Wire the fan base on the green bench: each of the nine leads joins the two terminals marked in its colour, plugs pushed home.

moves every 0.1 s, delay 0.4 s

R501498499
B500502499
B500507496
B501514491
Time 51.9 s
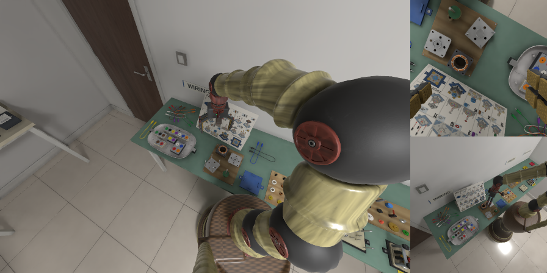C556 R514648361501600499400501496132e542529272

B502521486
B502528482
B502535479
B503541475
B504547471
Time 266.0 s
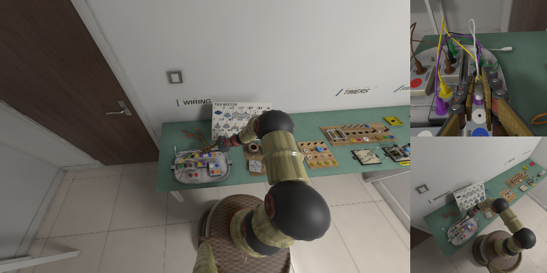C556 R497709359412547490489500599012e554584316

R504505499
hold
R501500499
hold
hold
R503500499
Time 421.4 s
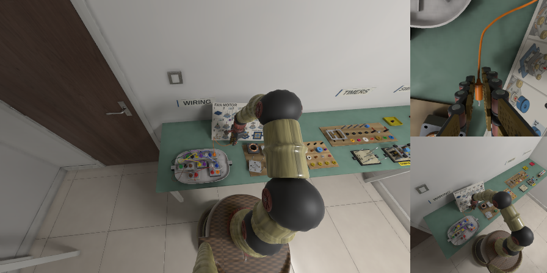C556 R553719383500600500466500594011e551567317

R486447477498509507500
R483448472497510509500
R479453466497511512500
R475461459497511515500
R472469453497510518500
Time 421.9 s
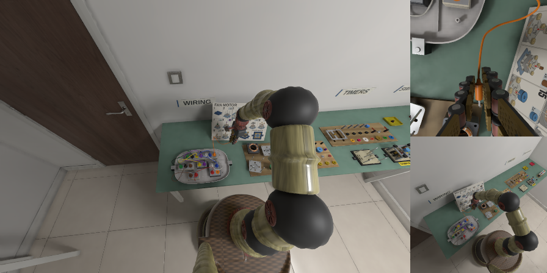C556 R549703377495600499475499597011e550558308

R470476450498510520500
R469479449499510521500
R469481449499511521500
R469482450500511521500
R471490455501510522500
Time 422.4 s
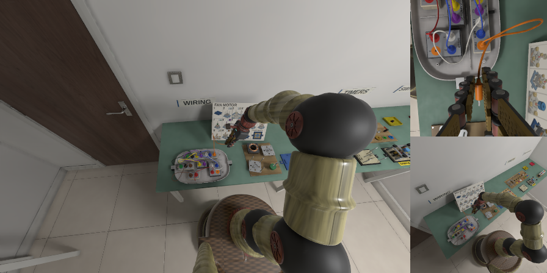C556 R536683358471596499494499600011e551544285

R476504464502508523500
R483518478502507522500
R491526491503506520500
R496530499503505517500
R497531500503504515500
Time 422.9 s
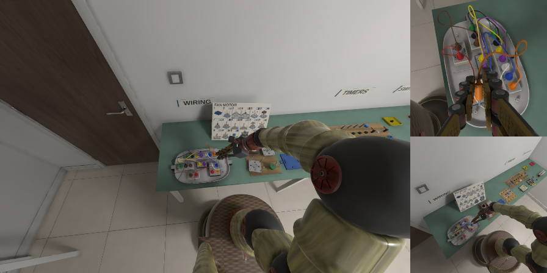C556 R521676334439579509513499599011e551540263

R498533500503503513500
R500537500503503511500
R503537500502502507500
R504534500501501503500
R504527500
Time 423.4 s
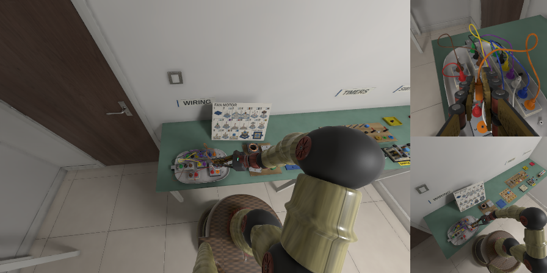C556 R516691330418555518522500598011e558554277

R503518499
R502509499
R501504498
hold
hold
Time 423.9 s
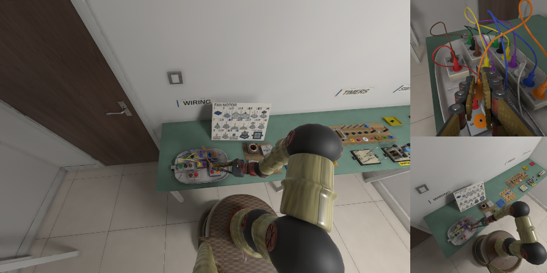C556 R517708331414546521524501597011e567573294

hold
R502504496
R504509493
R504511494
R502509498
R500505499
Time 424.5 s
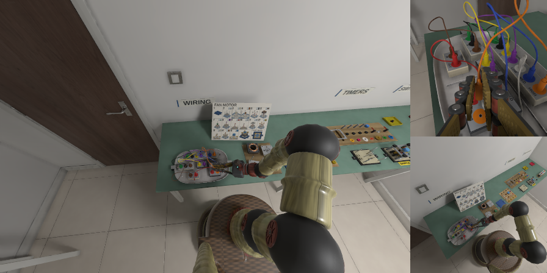C556 R517710330414547521524500597011e568575295

hold
R501499502
R502498505
R501498505
R500499502
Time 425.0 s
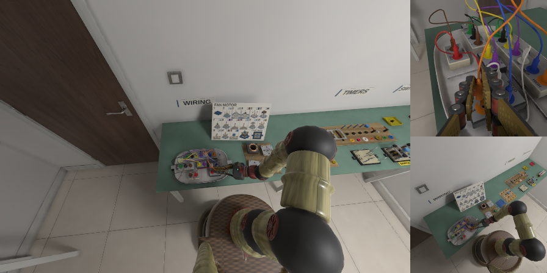C556 R518714329414547521524500597011e570579297

R499501500
R498503500
R498503500
R499503499
R501502498
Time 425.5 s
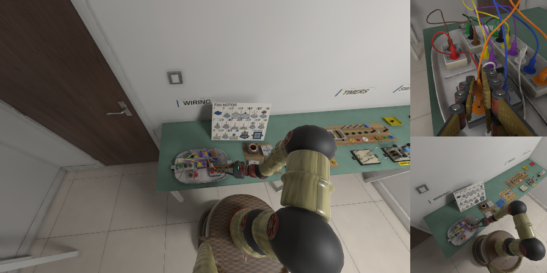C556 R519714330414547521524501597011e570579298

R502500498
R505498498
R508498497
R510498497
R509499497
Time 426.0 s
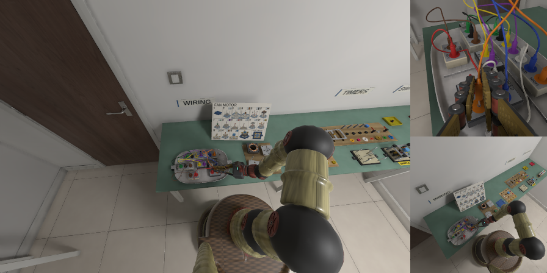C556 R519716331414547521524500597011e571580299

R506500498
R503500498
hold
hold
hold
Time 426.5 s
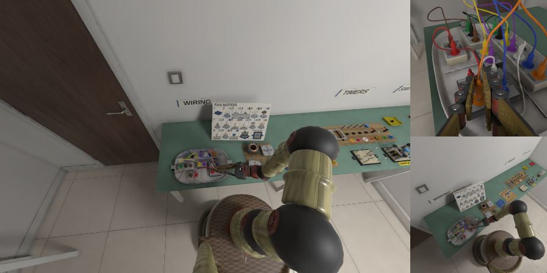C556 R522715330414546521524500597012e573580298

hold
R501499499
R501499499500500500494
R501499499500500500495
R501499499500500499495
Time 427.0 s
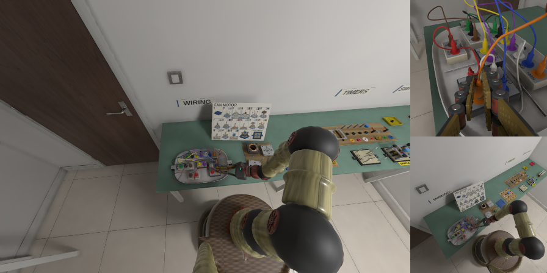C556 R523715330414546521524500597011e574580298

hold
hold
hold
hold
hold
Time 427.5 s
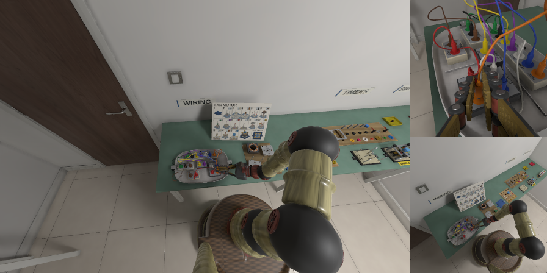C556 R522715330414547521524500597011e574580298

hold
hold
R501500499
R500504499
R500508499
R499510500
R498512500
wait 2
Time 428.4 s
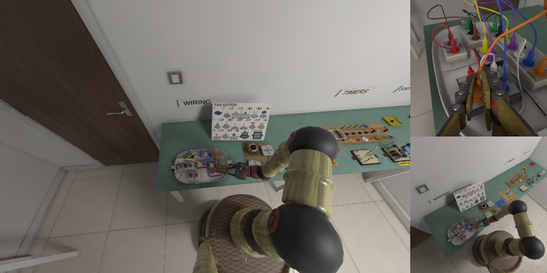C556 R522716330414546521524500597011e574581298

hold
hold
R498504500
R498501500
R498499500
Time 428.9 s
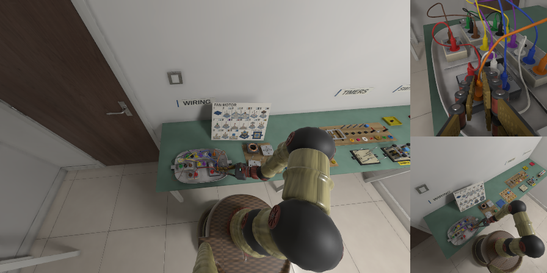C556 R522718330413545521524500597011e574584301

R498498500
R499497500
hold
hold
R499498500500500501510
R499499500
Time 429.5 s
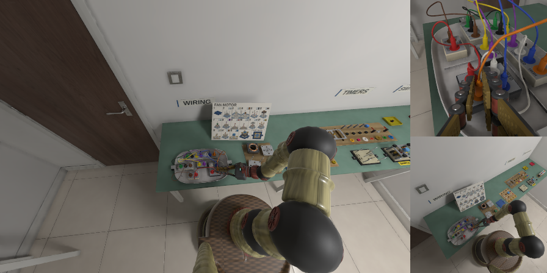C556 R522718330414547521524500597011e574582299

hold
hold
hold
hold
hold
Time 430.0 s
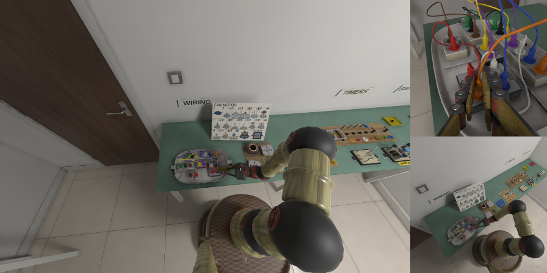C556 R522718330414547521524501597011e574582299

R500498499
R500492499
R500484499
R500476499
R501470498
R508464497500500499500
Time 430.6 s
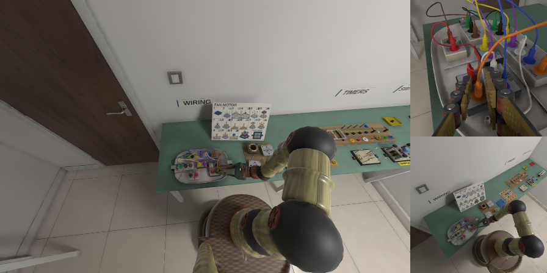C556 R522718330414546521524501597021e574582299

R517461495500500499500
R525459493500500499500
R528459492500500499500
R525464493500499499500
R519471494499499499500
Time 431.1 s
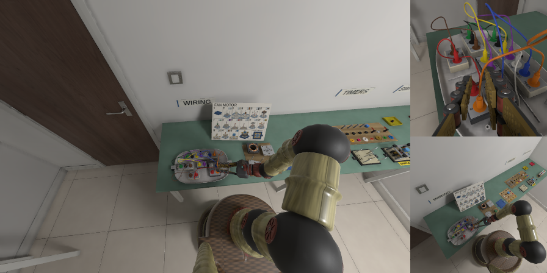C556 R524706329415547521524500597021e571571292

R510479497
R504486499
R500493499
hold
R500498499
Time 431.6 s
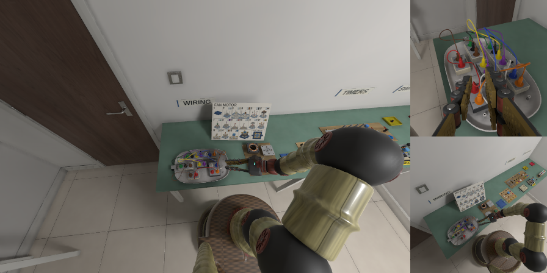C556 R535687327416550522525500597021e569556279

hold
R501499499501500500540
R500499499500500500540
R500499499500500500540
R500499499500500500540
R500499499500500500540
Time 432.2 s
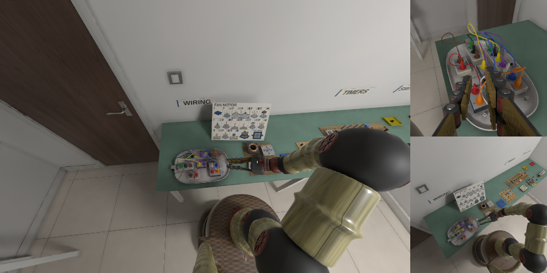C556 R536684326416550521524500597021e568554276

R500498499500500500540
R500498499500500500540
R500499499500500500540
R500499499500500500540
R500499499501500500540
